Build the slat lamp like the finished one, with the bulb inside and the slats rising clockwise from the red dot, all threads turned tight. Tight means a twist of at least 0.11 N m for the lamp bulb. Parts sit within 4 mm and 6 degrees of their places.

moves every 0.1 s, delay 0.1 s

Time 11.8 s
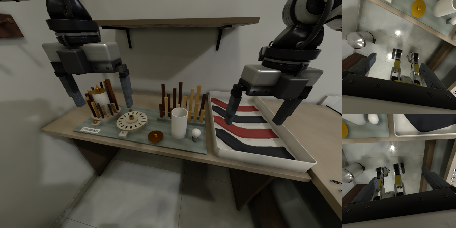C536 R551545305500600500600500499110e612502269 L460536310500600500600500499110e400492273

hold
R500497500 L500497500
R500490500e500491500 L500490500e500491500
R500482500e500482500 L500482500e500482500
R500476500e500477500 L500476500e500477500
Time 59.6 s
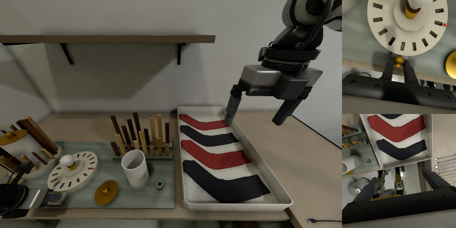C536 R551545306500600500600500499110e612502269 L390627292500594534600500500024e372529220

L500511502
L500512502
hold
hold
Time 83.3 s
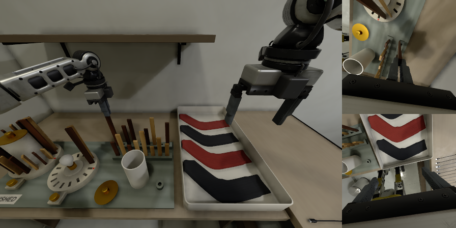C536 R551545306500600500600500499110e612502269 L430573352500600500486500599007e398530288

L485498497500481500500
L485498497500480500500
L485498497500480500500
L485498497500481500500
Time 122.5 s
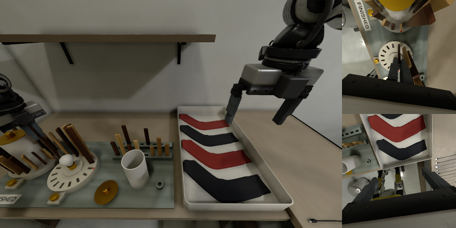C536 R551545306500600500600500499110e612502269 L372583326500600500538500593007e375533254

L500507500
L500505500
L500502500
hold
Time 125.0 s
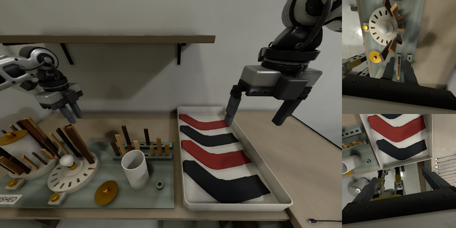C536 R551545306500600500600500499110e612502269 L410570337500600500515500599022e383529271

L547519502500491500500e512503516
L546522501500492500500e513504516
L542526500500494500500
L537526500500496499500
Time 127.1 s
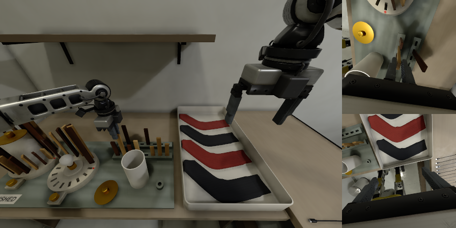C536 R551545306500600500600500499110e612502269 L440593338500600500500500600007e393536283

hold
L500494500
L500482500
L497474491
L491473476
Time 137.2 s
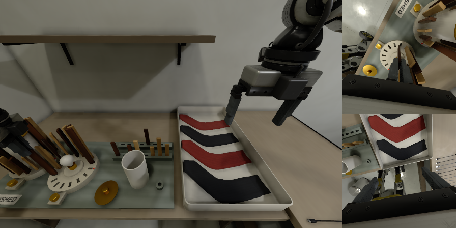C536 R551545306500600500600500499110e612502269 L374587311501600500462501592007e372534239

hold
hold
hold
L498501499
L497502499
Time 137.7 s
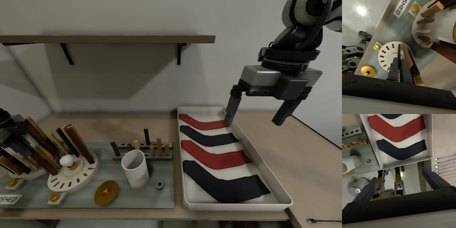C536 R551545306500600500600500499110e612502269 L373588312500600500462500592007e372534240

L497503499
L499504500
L500506500
L500507500
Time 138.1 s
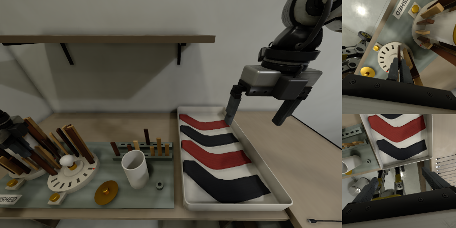C536 R551545306500600500600500499110e612502269 L372589312500600500462500592007e372534240

L500505500
hold
hold
hold
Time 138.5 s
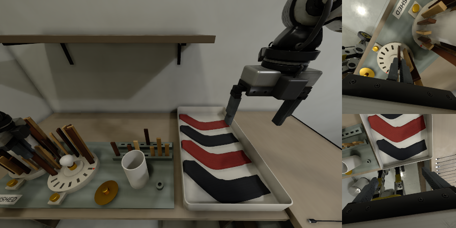C536 R551545306500600500600500499110e612502269 L372591312500600500462500592007e372534240

hold
hold
L500505500
L500509500
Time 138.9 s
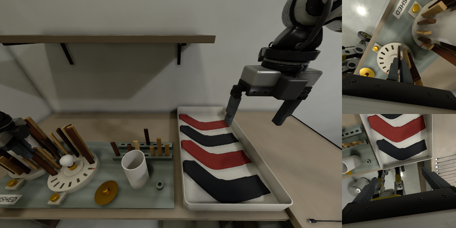C536 R551545306500600500600500499110e612502269 L372591312500600500462500592007e372534240

L500508500
L500504500500500500510
L500501500500500500506
hold
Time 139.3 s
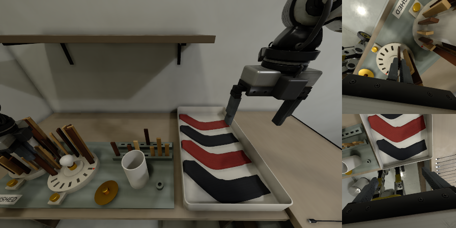C536 R551545306500600500600500499110e612502269 L372594312500600500462500592017e372534240

hold
L500498500
L500487500
L503477500
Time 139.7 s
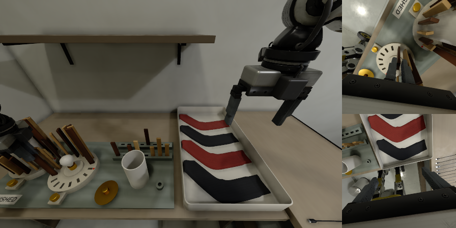C536 R551545306500600500600500499110e612502269 L372594312500600500462501592013e372534240

L519477500501501500500
L537483500500503500509
L548491501500504500500
L553498503500505500500
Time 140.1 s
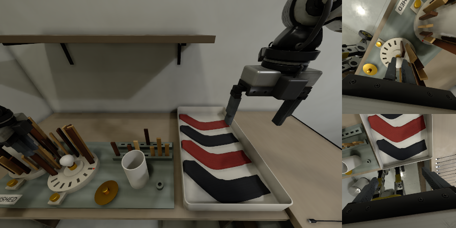C536 R551545306500600500600500499110e612502269 L380585312500600500464500593022e372534240

L555502503500505500500
Re500501500 L555502505500506500500e505498524
L554502507500506500500
L553501509500506500500
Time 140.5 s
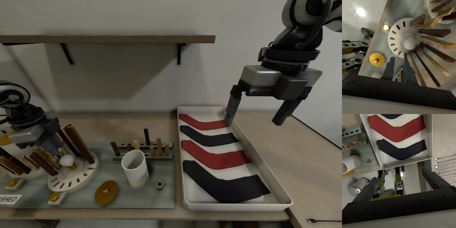C536 R551545306500600500600500499110e612502269 L403585313500600500471500596022e373534248

L553503510499506499500
L553503512500506499500
L553502514500506499500
L553502515500507500500
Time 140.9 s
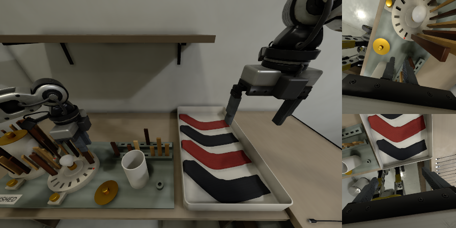C536 R551545306500600500600500499110e612502269 L425586318500600500479500598022e379534263

L552502516500507500500e529498542
L552503517500506500500
L551502518500506499500
L551503518500506499500
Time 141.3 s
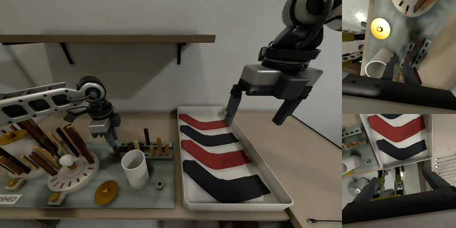C536 R551545306500600500600500499110e612502269 L448586325499600500489500599022e391534281

L551503518501505499500
L551503517501505500500
L550505517500504500500
L546507516500503500500
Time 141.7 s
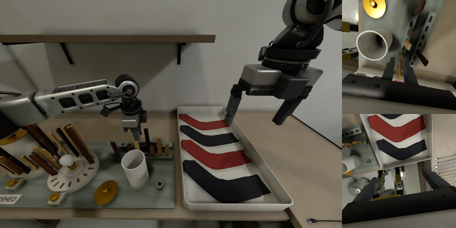C536 R551545306500600500600500499110e612502269 L470588333500600500497500600022e408535295

L533509512
L519509507
L508506503
hold
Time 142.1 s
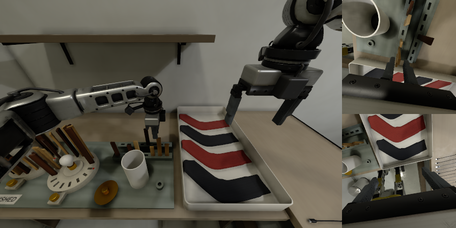C536 R551545306500600500600500499110e612502269 L484591338500600499500501600022e422537302

hold
hold
L500508500
L500515500
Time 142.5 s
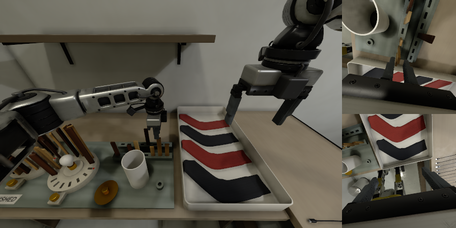C536 R551545306500600500600500499110e612502269 L485592338500600500500500600022e423537302

L499517500
L500513500
L500508500
hold
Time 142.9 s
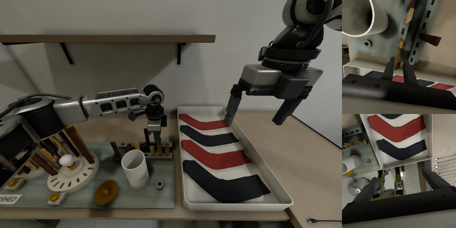C536 R551545306500600500600500499110e612502269 L485598338500600500500500600022e423540302

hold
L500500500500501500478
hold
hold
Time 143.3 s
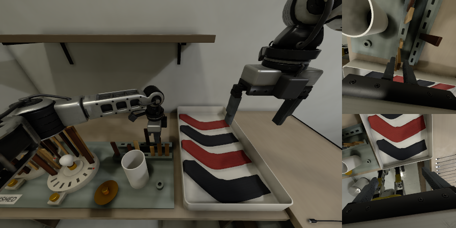C536 R551545306500600500600500499110e612502269 L485599338500600500500500600007e423540302

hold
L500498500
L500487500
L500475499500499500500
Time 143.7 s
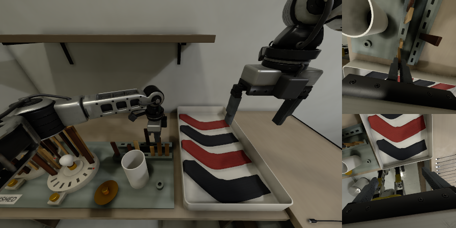C536 R551545306500600500600500499110e612502269 L485598338500600500500500600007e423540302

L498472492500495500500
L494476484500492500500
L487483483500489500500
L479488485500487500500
